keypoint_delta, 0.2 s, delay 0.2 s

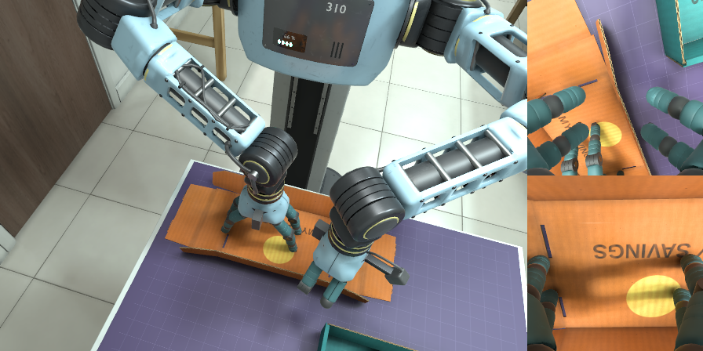R 27 664 357, 0 100 0, 96 0 -27, 112, tips 19 -67 131, 19 67 131, -19 67 131, -19 -66 131. L 137 603 245, 0 100 1, -58 1 -81, 47, tips 19 32 116, 19 -31 115, -19 -31 115, -19 31 115. Base. Camera 677, 4 81 59, 100 -5 0

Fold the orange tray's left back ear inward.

R500511500499499501499499501t500501500i500500500m500500500r500500500 L561490466454501557555498474t500511515i500486516m500487516r500513516 B500500500
